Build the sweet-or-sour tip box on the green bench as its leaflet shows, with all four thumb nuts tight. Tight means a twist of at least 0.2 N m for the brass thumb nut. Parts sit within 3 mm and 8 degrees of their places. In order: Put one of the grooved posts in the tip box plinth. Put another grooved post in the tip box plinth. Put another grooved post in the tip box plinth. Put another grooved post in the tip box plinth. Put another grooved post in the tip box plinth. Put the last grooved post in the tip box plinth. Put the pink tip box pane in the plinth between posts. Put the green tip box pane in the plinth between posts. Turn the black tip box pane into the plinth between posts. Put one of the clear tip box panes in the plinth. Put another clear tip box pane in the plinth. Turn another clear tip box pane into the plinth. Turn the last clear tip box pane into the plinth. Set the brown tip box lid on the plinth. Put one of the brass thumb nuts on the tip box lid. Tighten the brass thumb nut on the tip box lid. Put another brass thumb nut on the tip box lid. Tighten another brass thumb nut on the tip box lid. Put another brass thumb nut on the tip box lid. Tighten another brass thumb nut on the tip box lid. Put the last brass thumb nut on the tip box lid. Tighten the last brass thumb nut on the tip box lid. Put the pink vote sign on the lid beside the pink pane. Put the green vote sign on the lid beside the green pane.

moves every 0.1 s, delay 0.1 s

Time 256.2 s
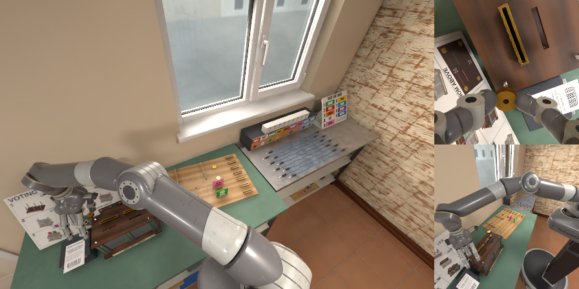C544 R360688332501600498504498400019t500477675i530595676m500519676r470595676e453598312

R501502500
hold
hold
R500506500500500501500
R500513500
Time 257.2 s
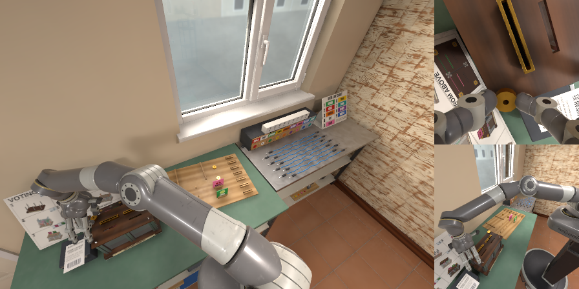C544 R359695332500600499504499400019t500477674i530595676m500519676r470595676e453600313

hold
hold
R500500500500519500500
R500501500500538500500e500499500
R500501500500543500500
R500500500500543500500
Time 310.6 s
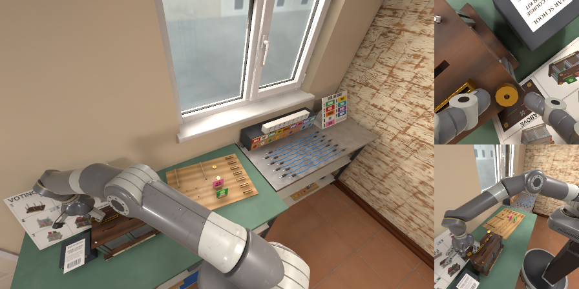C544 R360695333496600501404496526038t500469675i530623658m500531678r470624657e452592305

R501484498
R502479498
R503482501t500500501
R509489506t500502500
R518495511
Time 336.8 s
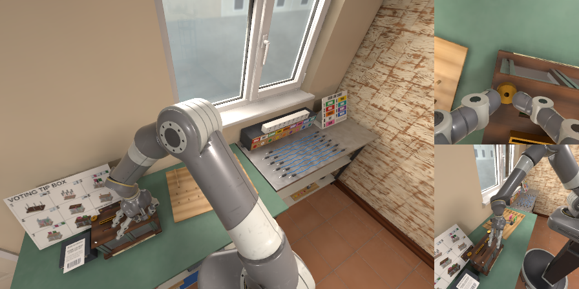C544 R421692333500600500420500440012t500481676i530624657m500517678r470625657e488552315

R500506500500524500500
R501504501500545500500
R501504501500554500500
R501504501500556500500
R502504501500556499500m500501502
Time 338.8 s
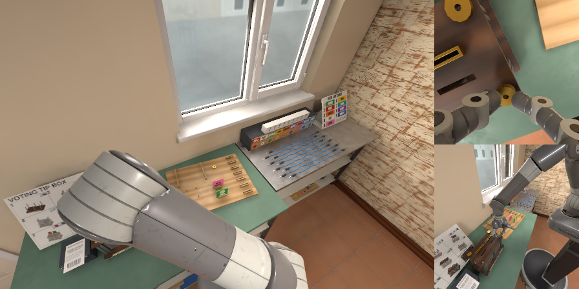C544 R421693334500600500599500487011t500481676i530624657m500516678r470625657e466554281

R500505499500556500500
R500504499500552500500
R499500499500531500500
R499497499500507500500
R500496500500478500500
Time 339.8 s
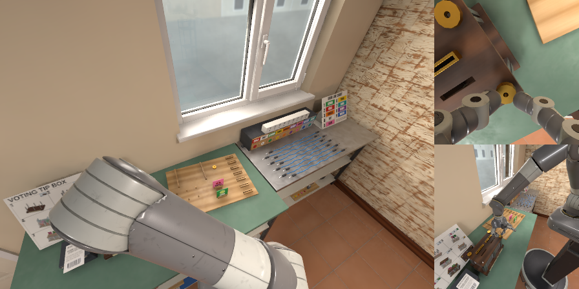C544 R421692333501600500600499496012t500482676i530624657m500517678r470625657e466554278

R500500500499445500500
R500500500499446501500
R500500500499446500500
R501499500500445500500
R500500500500445500500
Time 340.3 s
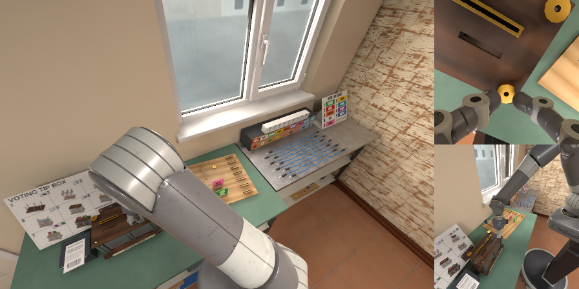C544 R421692333501600500551499586012t500482676i530624657m500517678r470625657e472551289

R500500500499445500500
R501500500499445500500
R501500500500446500500
R501500500500446500500
R500500500499445500500
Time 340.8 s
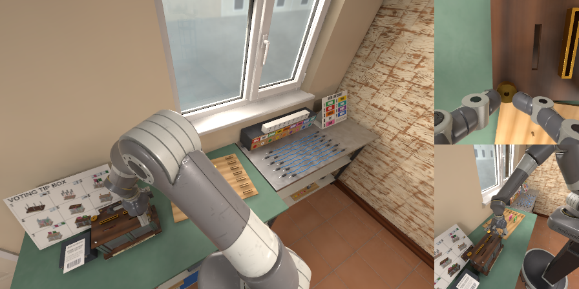C544 R421692333500600501440499580012t500482676i530624657m500517678r470625657e480550301

R500500500499445499500
R501500500500446500500
R500500500500445500500
R500500500500445500500
R500500501499445500500
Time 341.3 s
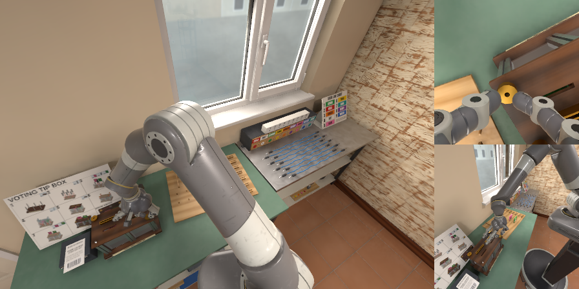C544 R421692333500600501400500495012t500482676i530624657m500517678r470625657e484551309

R501500500499449499500
R500500500500470500500
R500500500500491500500
hold
hold
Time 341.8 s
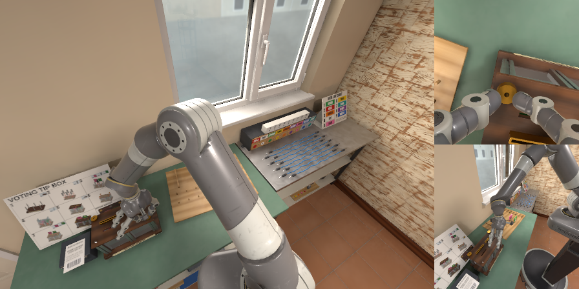C544 R421692333501600500421500439012t500482676i530624657m500517678r470625657e488552315

hold
R500500500
R500502500
R500507500
R500507500500513500500
R501505500500536500500
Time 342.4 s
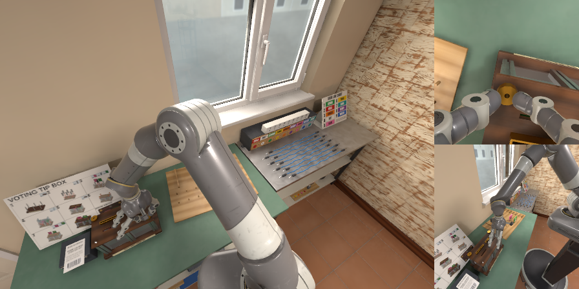C544 R421693333500600500420500440011t500482676i530624657m500516677r470625657e487553316

R501505501501551500500
R501504501501555500500
R501504501500556500500
R502504501500556499500m500502502
R502504500500556499500e486500480
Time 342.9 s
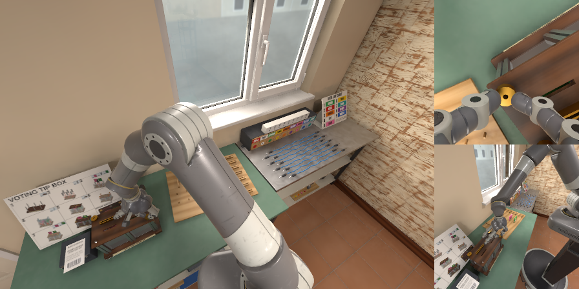C544 R420693334500600500403500525011t500481676i530624657m500515677r470625657e483551308

R502505500500556500500m500502503e486500480
R502505500500556500500
R502505500500556499500m500503503
R502505499500556499500t500500501
R502505499500556500500
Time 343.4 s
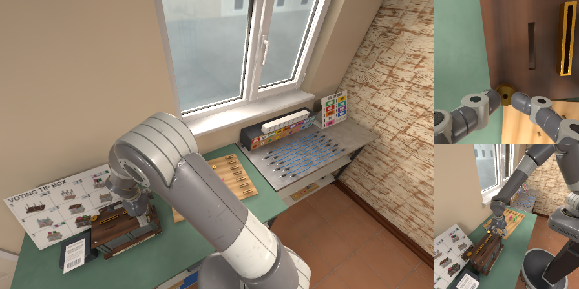C544 R420693334500600501476499597010t500481676i530624657m500515678r470625657e476551297

R502505499500555500500m500505503
R501505499499556500500
R501505499499556500500
R501506499500556499500
R501506498500556499500t500500499m500506502
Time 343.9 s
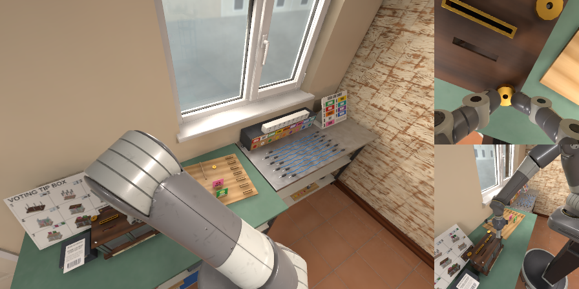C544 R421693334500600500574500567010t500481676i530624657m500515678r470625657e470552288

R500506498500556500500
R500506499500555500500m500507502
R500505499500555500500
R500505499500556500500m500507503
R500505499500556500500
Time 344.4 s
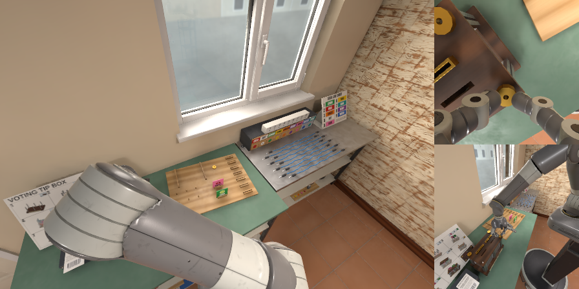C544 R421693334501600500594499467011t500481676i530624657m500516677r470625657e463556276

R500502499501543500500
R499498499501520500500
R500496499500492501500
R501496500500464501500m500498499
R501499500500449500500m500495498
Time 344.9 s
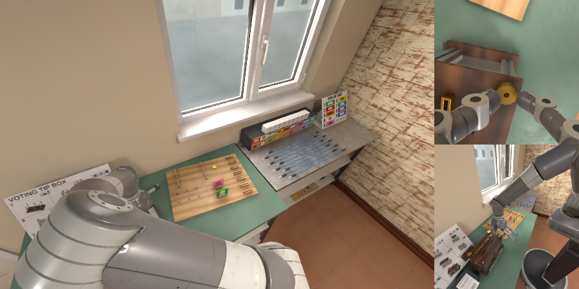C544 R421692334500600500570500429017t500481676i530624657m500522680r470625657e462557272

R500500500500445500500
R499500500500445500500
R500500500500445500500
R500499500499445500500
R501500500499445499500
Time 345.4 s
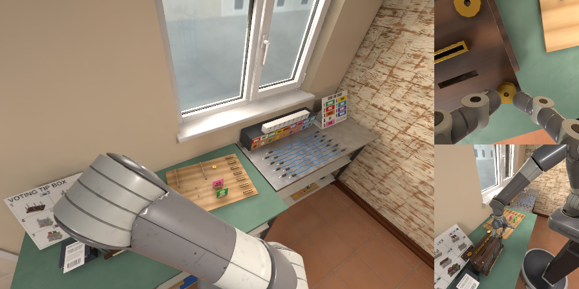C544 R421692333500600501599500517012t500481676i530624657m500517678r470625657e467553281

R500500500500446500500
R500500500500446500500
R501499500499445500500
R500499500499445500500
R500500500500446500500
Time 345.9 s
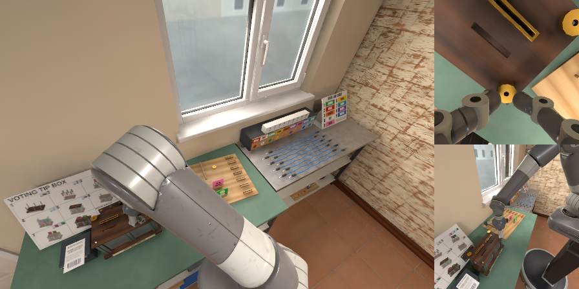C544 R421692333501600500531499595012t500481676i530624657m500517678r470625657e474551292

R500500500500446500500
R501500500499445500500
R501500500499445500500
R501500500500445500500
R500500500500446499500
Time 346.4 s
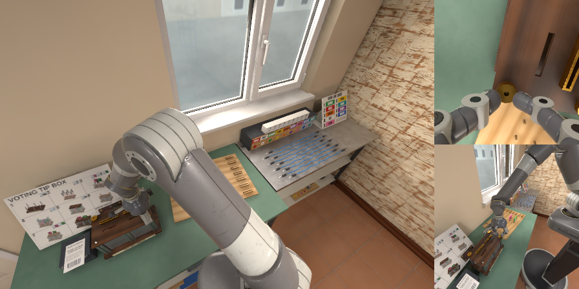C544 R421692333500600500424500565012t500481676i530624657m500517678r470625657e481550303

R500500500499446499500
R500501500499445500500
R500500501500445500500
R501500500500445500500
R500500500500458500500
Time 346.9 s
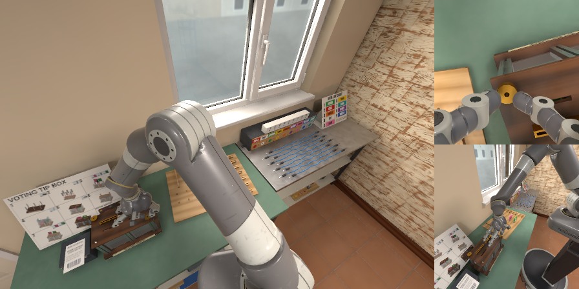C544 R421692333500600501407501464012t500481676i530624657m500517678r470625657e486552313

R500500500500481500500
hold
hold
hold
R501505501
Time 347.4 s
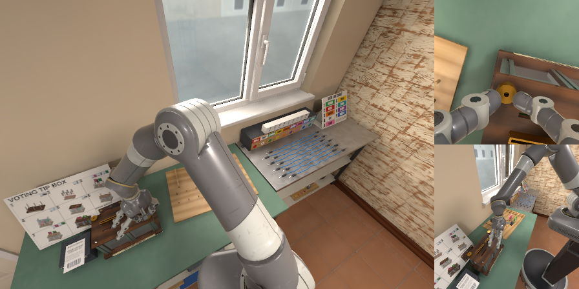C544 R421692333500600500420501439012t500481676i530624657m500517678r470625657e487552314

R500508500500504500500
R500506500500524500500
R501505501500546500500
R501504501500555500500
R502504501500556499500
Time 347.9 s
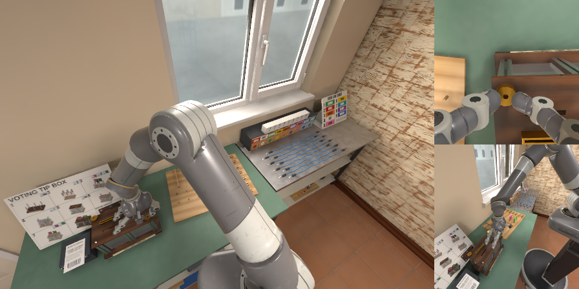C544 R420693333500600500404500472011t500481676i530624657m500515677r470625657e485552312

R502504500500556499500m500502502
R502504500500556500500
R502504500500556500500t500500501
R502504500500556499500
R502504500500556499500m500502503
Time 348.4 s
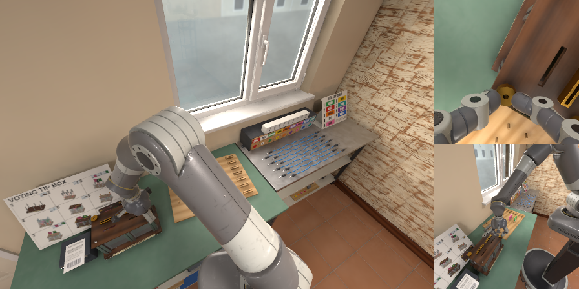C544 R420693334500600500429499571011t500481676i530624657m500516677r470625657e479551303

R502504500500556500500
R502505499500556500500m500503503
R502505499500556499500
R501505499499556499500m500504502
R501505499499556500500m500505502
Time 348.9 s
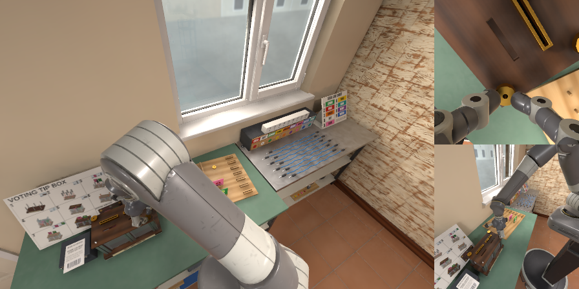C544 R421693334500600501539499592011t500481676i530624657m500515678r470625657e472552291

R501505498500556500500t500501499
R501505498500556500500m500505502
R501505499500556500500m500505502e484510477
R500505499500556500500
R500505499500556500500m500506503
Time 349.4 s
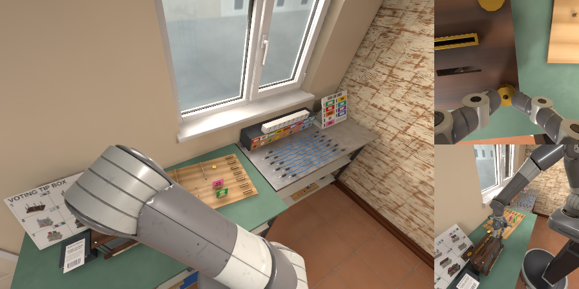C544 R421693334500600500598500519010t500482676i530624657m500515678r470625657e466554281

R500505498500556500500
R500505499500556500500
R500502500500551500500t500499500
R501498500500532500500
R501495500500507500500m500498499
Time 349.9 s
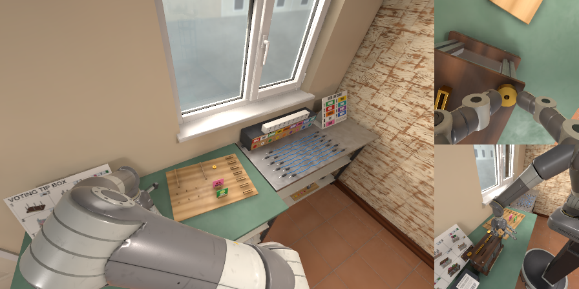C544 R421694334500600500566500425016t500482675i530624657m500522681r470625657e459560269

R501495500500478500500t500499501m500496498
R500497500500455500500m500496498
R500499500500446500500m500497498
R500500500499445500500m500498499
R500500500499445500500t500501500
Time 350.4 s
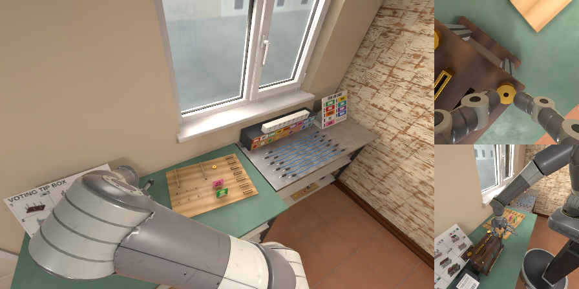C544 R421692333500600501593500464014t500481676i530624657m500518678r470625657e463556274

R500500500500445500500
R500499500500445500500
R500500500500445500500
R500500500499445500500
R501500500499445500500
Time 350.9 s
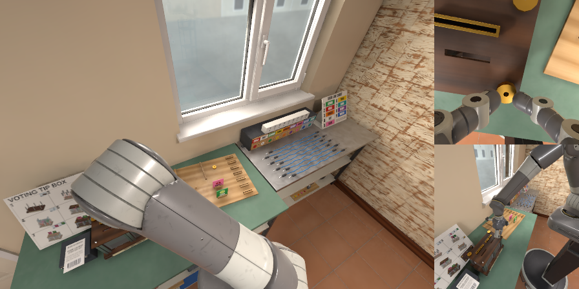C544 R421692334500600501575499566012t500481676i530624657m500517678r470625657e470552285

R500499500500445500500
R500499500500445500500
R500500500499445500500
R501500500499445500500
R501500500500445500500
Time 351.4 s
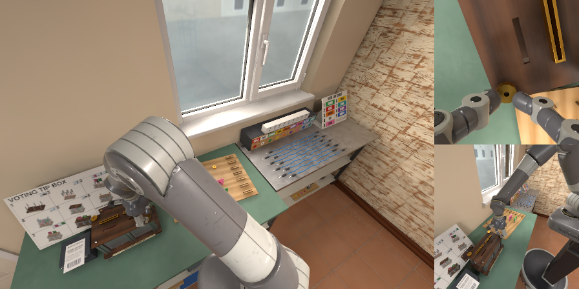C544 R421692333500600500467500594012t500481676i530624657m500517678r470625657e478550298

R501500500500445500500
R500500500500446499500
R500500500499446499500
R500500500499445500500
R500500501500445500500
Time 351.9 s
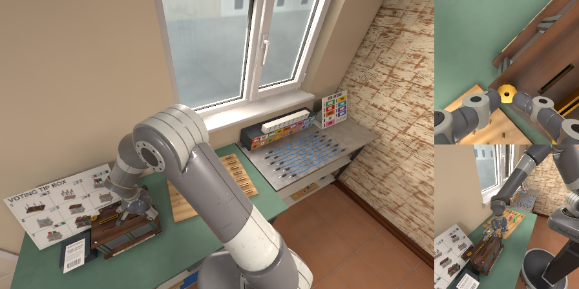C544 R421692333501600500403501526012t500481676i530624657m500517678r470625657e482551306

R501500500500445500500
R500500500499446500500
R500500500499446500500
R500500500500445500500
R500500500500446500500
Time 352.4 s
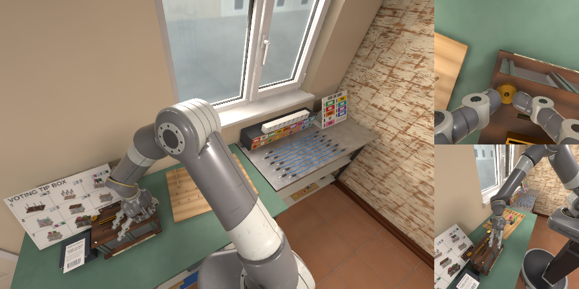C544 R421692333500600500431500427012t500481676i530624657m500517678r470625657e488553315

R500500500500450500500
R500501500500468500500
R501500500
R500500500500499500500
R500500500
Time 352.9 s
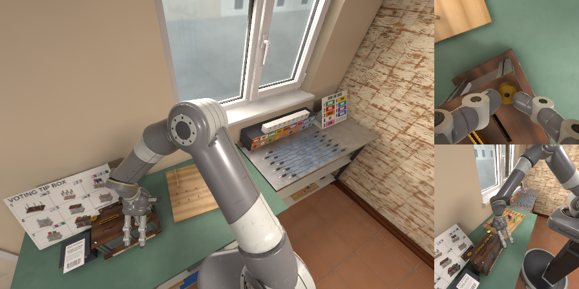C544 R421692333500600500496500400012t500481676i530624657m500517678r470625657e491555321

hold
R500504500
R500508499500503500500
R500506500500521500500
R501504501500541500500
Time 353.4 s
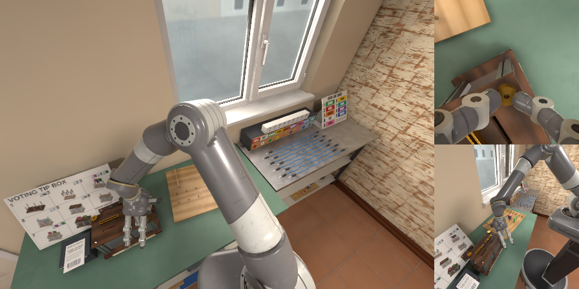C544 R421694333500600500494500400011t500481676i530624657m500516677r470625657e490556322

R500504501500551500500
R500504501500553500500
R501504501500553500500m500501502
R501504501501553500500
R501504500501553499500
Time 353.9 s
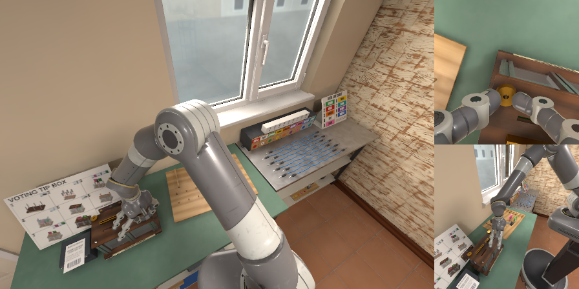C544 R420694333500600500412500453011t500481676i530624657m500516677r470625657e485553313

R501504500500553499500
R501504501500553500500e487499482
R502504501500553500500m500502502
R502504500500554500500t500500499
R502504501500554499500
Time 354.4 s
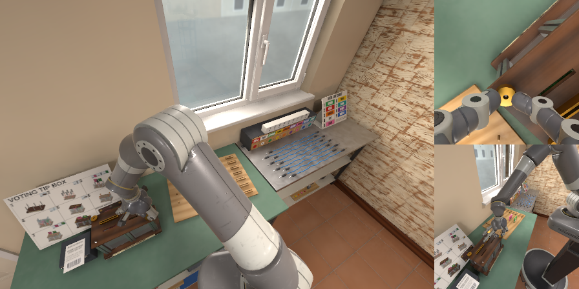C544 R420693333500600500409500541011t500481676i530624657m500516678r470625657e480551305

R503504502500553499500m500502502
R503505502500553499500
R503504500500553500500t500500501
R501502499500553500500t500500501
R500502499500553500500m500497499
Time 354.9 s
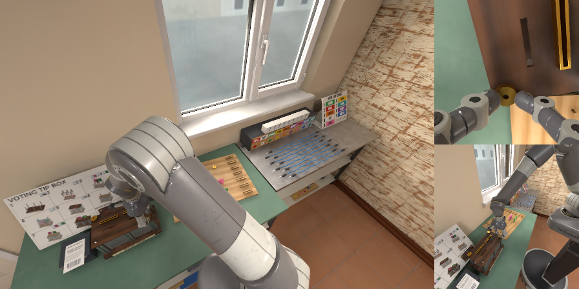C544 R421694333500600500488500599016t500481675i530624657m500520680r470625657e475551296

R499503500501553500500m500496499
R500502500501553500500m500495498
R500502500500550500500
R500501500501533498500m500493497
R499499501503512496500t500502500m500493497
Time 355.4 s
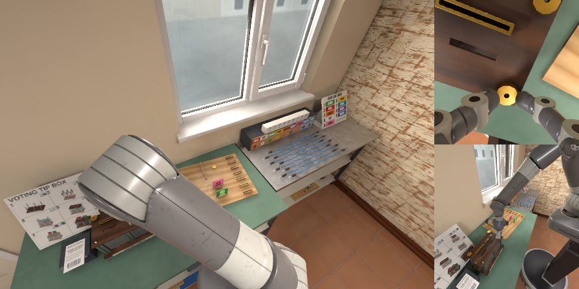C544 R421694333500600500577500564017t500480676i530624657m500520680r470625657e469553286

R499500501503502497500
Rt500503499m500495498
hold
Rt500503499
Rm500495499
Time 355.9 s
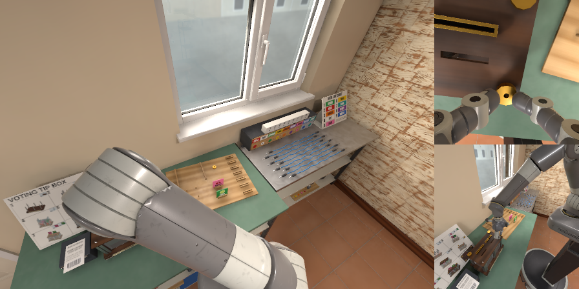C544 R421693333504600503583495555012t500481676i530624657m500516678r470625657e467554282

Rt500501499m500495500
Rm500496501
R500501500m500496500
Rm500495500
Rm500494499
Rt500499500
R499502500m500493499
hold
Rm500493499
Rt500507497i500498502m500487494r500498502
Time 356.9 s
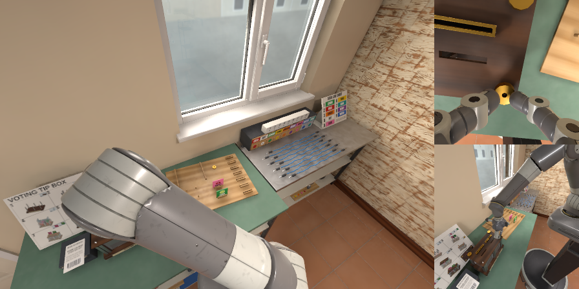C544 R421693334504600503583495555010t500480676i530624657m500513679r470625657e467554282

Rt500516494i500493506m500474487r500495505
R498503499500502500500t500523489m500463478r500493506
R498504499500513501500t500519491i500492506r500492506
R498507499500527501500i500492506r500492506
R498507499499533500500i500492506r500492506
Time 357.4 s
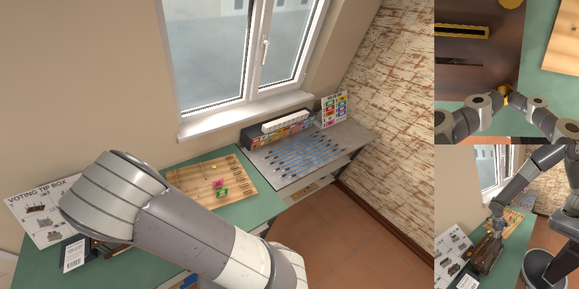C544 R421693334504600503590495542003t500485674i530616664m500511678r470617663e466554281

R497507499499534500500i500492505m500465480r500492505
R497507499500534500500i500492505r500492505
R497507499501534500500i500492505r500492505
R497507499500534501500i500492505r500492505
R497507500500533501500i500492504r500492505
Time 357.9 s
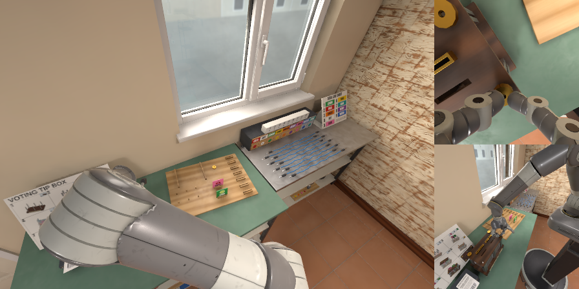C544 R421693334505600500598495480002t500485674i530605672m500511678r470605671e461558276

R497507500500522500500r500493504
R497507500500509500500
Ri500496502
hold
Rm500466480
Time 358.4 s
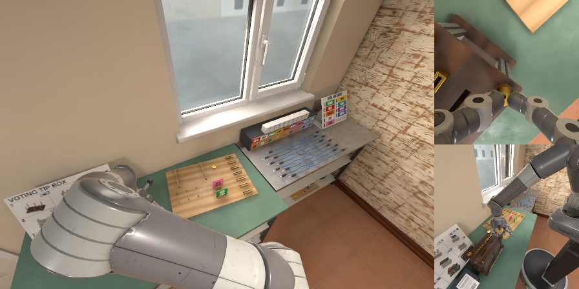C544 R421693334505600498590495456002t500485674i530596676m500511678r470598676e459560274

Rt500511494i500506497m500475486r500506497
Rt500497500i500517491m500498496r500515491
Rt500485502i500522486m500515500r500524484
Rt500482503i500517489m500519501r500520485
Rt500478504i500514489m500520502
Rt500476505i500510492m500510501r500506494
